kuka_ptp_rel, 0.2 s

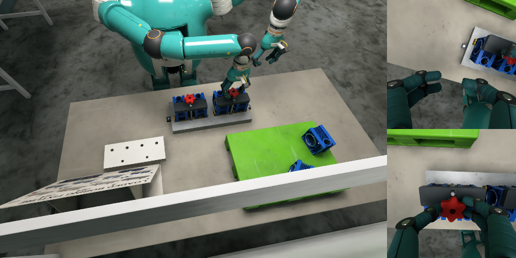R joints 110 -8 -66 50 86 -94 164, 390 237 160, 1 0 -100, 9 -100 0, 35, tips 0 -24 144, 12 28 146, -12 27 147. L joints 98 113 -79 130 -71 86 -36, 305 381 221, 0 0 -100, 26 -97 0, 33, tips 0 26 129, 12 -25 131, -12 -24 130. Torso joints 472. Base. Camera 916 -20 822, -50 7 -87, 17 99 -1

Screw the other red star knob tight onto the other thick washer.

R: PTP_REL {A1 -0.11, A2 0.13, A3 -0.07, A4 -0.05, A5 0.16, A6 0.33, A7 0.86}
R: GRIP(38.3)
R: SET_thumb({thumb_x 0.0, thumb_y -2.8, thumb_z 0.3})
R: SET_index({index_x 0.0, index_y 3.2, index_z 0.2})
R: SET_middle({middle_x 0.0, middle_y 3.0, middle_z 0.2})
L: PTP_REL {A1 0.01, A2 -0.12, A3 0.01, A4 -0.09, A5 -0.01, A6 0.03, A7 0.03}
L: GRIP(33.0)
